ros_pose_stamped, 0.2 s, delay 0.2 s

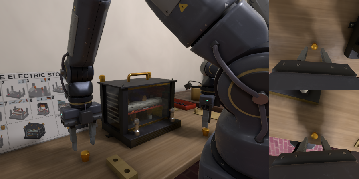R 293 -126 59, 1 0 -100, 28 -96 0, 45. L 451 333 60, 0 0 -100, -1 -100 0, 45. Base. Camera -1 492 311, 77 -62 -18, -63 -78 -1
right_pose: {position: {x: 0.2932, y: -0.1258, z: 0.0594}, orientation: {x: 0.990, y: 0.140, z: 0.003, w: 0.000}}
right_gripper: {position: 0.0453}
left_pose: {position: {x: 0.4513, y: 0.3328, z: 0.0601}, orientation: {x: 1.000, y: -0.006, z: -0.002, w: 0.002}}
left_gripper: {position: 0.0453}
base: {forward: 0.0000, left: 0.0000, turn_left: 0.000}

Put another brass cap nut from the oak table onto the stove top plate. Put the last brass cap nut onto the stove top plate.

right_pose: {position: {x: 0.2938, y: -0.1275, z: 0.0348}, orientation: {x: 0.990, y: 0.140, z: 0.003, w: 0.001}}
left_pose: {position: {x: 0.4502, y: 0.3312, z: 0.0358}, orientation: {x: 1.000, y: -0.006, z: -0.002, w: 0.002}}
